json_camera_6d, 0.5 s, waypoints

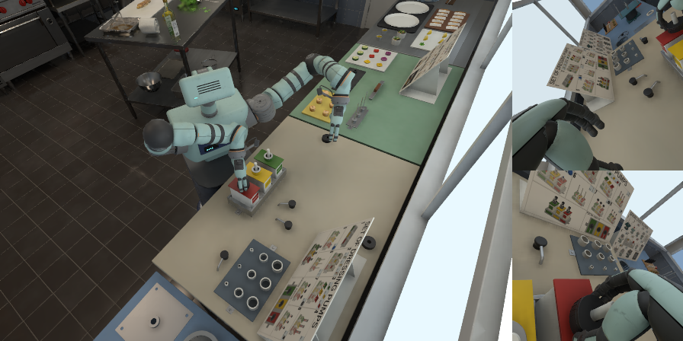R -50 52 1107, 6 64 77, 3 77 -64, 42, tips 13 12 105, 21 66 105, 6 67 105. L 297 -143 1093, 6 64 77, 15 -77 62, 46, tips 13 -10 104, 20 -68 106, 5 -68 105. Base. Camera 1019, -7 -64 -77
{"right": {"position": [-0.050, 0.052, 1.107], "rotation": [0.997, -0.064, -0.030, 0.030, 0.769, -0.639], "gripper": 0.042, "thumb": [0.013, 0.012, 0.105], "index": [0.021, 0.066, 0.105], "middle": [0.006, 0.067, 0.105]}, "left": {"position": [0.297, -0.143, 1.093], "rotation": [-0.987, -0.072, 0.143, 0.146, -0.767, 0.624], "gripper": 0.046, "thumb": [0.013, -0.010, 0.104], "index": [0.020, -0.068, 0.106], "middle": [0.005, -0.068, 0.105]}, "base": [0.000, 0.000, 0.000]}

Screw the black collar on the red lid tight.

{"right": {"position": [-0.049, 0.052, 1.108], "rotation": [0.990, -0.134, 0.032, 0.124, 0.760, -0.638], "gripper": 0.046, "thumb": [0.013, 0.009, 0.105], "index": [0.021, 0.068, 0.105], "middle": [0.006, 0.069, 0.105]}, "left": {"position": [0.297, -0.143, 1.093], "rotation": [-0.987, -0.071, 0.143, 0.146, -0.767, 0.624], "gripper": 0.046, "thumb": [0.013, -0.010, 0.104], "index": [0.020, -0.069, 0.106], "middle": [0.005, -0.068, 0.105]}, "base": [0.000, 0.000, 0.000]}
